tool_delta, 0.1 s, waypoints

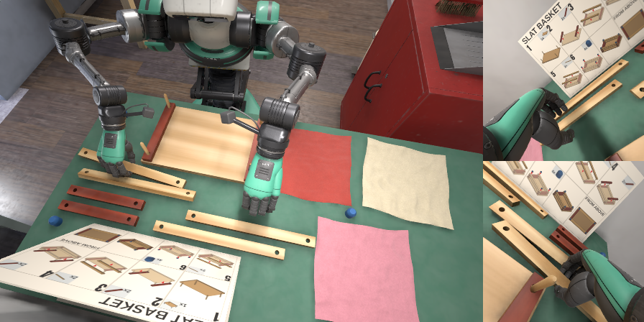R -337 692 358, 0 100 0, -15 0 -99, 22, tips 16 30 124, 21 68 125, 4 66 125, -12 63 121, -28 64 109. L 34 581 221, 0 100 0, 28 0 96, 37, tips 15 -21 124, 21 -73 126, 4 -73 125, -13 -74 121, -28 -76 110. Base. Camera 1511, 1 88 48, 100 -1 0

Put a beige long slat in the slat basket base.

R500500498501500500486t503527489i499485495m500491496r500496499l500500500 L500500500500500500501t500501500i500500500m500499500r500500500l500500500
